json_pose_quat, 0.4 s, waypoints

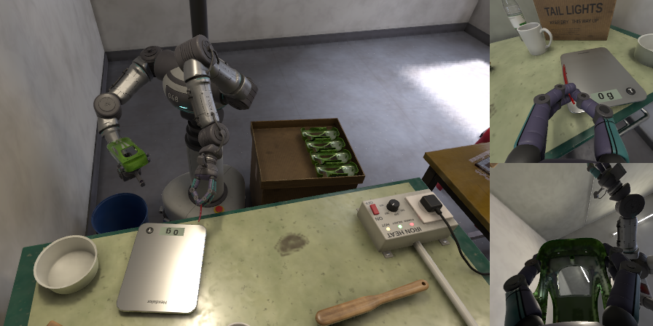R 388 58 808, 26 61 75, -93 38 1, 64, tips 0 -38 96, 8 37 97, -8 38 97. L 434 327 861, 84 35 -41, 31 -94 -17, 0, tips 0 4 96, 8 -1 96, -8 -4 96. Camera 819 663 1491, -62 -35 -70, -52 85 3
{"right": {"position": [0.388, 0.058, 0.808], "rotation": [0.773, -0.194, 0.300, 0.524], "gripper": 0.064, "thumb": [0.000, -0.038, 0.096], "index": [0.008, 0.037, 0.097], "middle": [-0.008, 0.038, 0.097]}, "left": {"position": [0.434, 0.327, 0.861], "rotation": [0.155, -0.836, -0.089, -0.519], "gripper": 0.000, "thumb": [0.000, 0.004, 0.096], "index": [0.008, -0.001, 0.096], "middle": [-0.008, -0.004, 0.096]}}

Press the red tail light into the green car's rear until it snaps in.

{"right": {"position": [0.381, 0.068, 0.807], "rotation": [0.719, -0.219, 0.273, 0.601], "gripper": 0.049, "thumb": [0.000, 0.000, 0.088], "index": [0.008, 0.011, 0.093], "middle": [-0.008, 0.004, 0.093]}, "left": {"position": [0.440, 0.249, 0.869], "rotation": [0.205, -0.858, 0.034, -0.470], "thumb": [0.000, -0.001, 0.094], "index": [0.008, 0.002, 0.095], "middle": [-0.008, 0.002, 0.094]}}
